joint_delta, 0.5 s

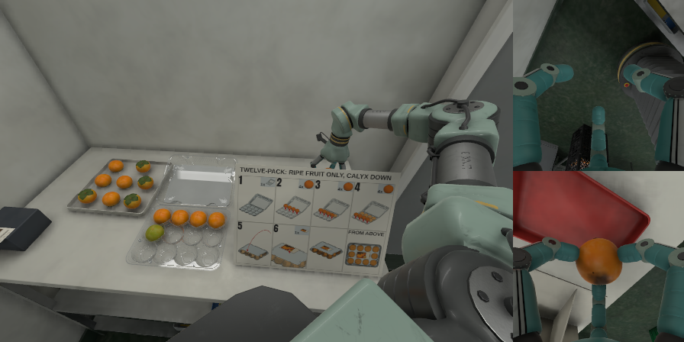R joints 99 73 -123 75 -103 80 -76, 437 -589 80, 0 0 -100, -60 -80 0, 46, tips 0 -32 134, 27 16 133, -26 16 133. L joints 110 76 -122 106 -116 92 -59, 409 460 139, 0 0 -100, 50 -87 0, 66, tips 0 41 146, 35 -21 146, -35 -20 146. Torso joints 437. Base. Head -33 42. Camera 94 -46 629, 62 -40 -67, -54 -84 0

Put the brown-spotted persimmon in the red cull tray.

R405469517446554413485498t500500501i500500500m500500500 L500501500501499500500501t500499499i500500500m500500500 B500500500 E501500
